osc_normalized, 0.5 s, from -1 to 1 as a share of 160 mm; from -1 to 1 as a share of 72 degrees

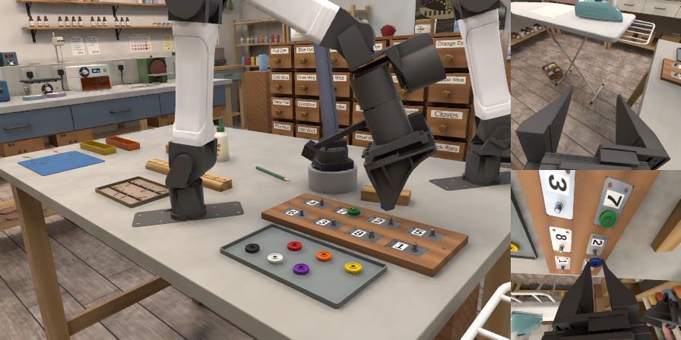R 225 7 51, 20 33 -92, -87 49 -1, 21. L 273 360 114, 82 -39 -41, -50 -85 -19, 75. Camera 783 -287 290, -95 15 -29, 17 98 -5

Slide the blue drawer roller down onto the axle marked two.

[0.015, 0.022, -0.030, 0.006, -0.004, 0.007, 0.71, 0.000, 0.000, 0.000, 0.000, 0.000, 0.000, -1.00]
